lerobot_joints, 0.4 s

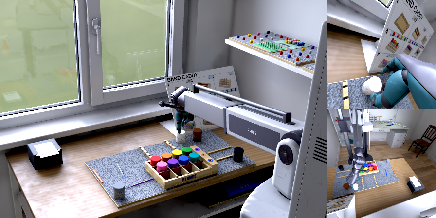R joints 19 79 277 -29 -53 53, 823 -326 90, 0 1 -100, 51 -86 -1, 32, tips 15 12 122, 15 82 123, 7 36 87, -9 32 79, -18 32 70. Torso joints 691. Base. Camera -386 1012 1000, 64 -65 -41, -70 -71 3
{"j1.pos": 18.7, "j2.pos": 79.3, "j3.pos": 276.5, "j4.pos": -28.9, "j5.pos": -53.5, "j6.pos": 52.8, "grip.pos": 34, "thumb_x.pos": 15.0, "thumb_y.pos": 12.2, "thumb_z.pos": 122.2, "index_x.pos": 15.5, "index_y.pos": 81.8, "index_z.pos": 123.0, "middle_x.pos": 6.7, "middle_y.pos": 35.8, "middle_z.pos": 86.6, "ring_x.pos": -8.7, "ring_y.pos": 31.7, "ring_z.pos": 78.6, "little_x.pos": -17.9, "little_y.pos": 32.1, "little_z.pos": 69.9, "t1.pos": 691.4, "forward.pos": 0.0, "left.pos": 0.0, "turn_left.pos": 0.0}

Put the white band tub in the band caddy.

{"j1.pos": 18.7, "j2.pos": 78.5, "j3.pos": 279.0, "j4.pos": -29.2, "j5.pos": -52.7, "j6.pos": 53.4, "grip.pos": 32, "thumb_x.pos": 15.0, "thumb_y.pos": 14.2, "thumb_z.pos": 122.2, "index_x.pos": 15.5, "index_y.pos": 79.8, "index_z.pos": 123.0, "middle_x.pos": 6.7, "middle_y.pos": 35.9, "middle_z.pos": 86.8, "ring_x.pos": -8.9, "ring_y.pos": 31.5, "ring_z.pos": 77.4, "little_x.pos": -17.6, "little_y.pos": 32.4, "little_z.pos": 70.2, "t1.pos": 691.4, "forward.pos": 0.1, "left.pos": 0.1, "turn_left.pos": 0.0}
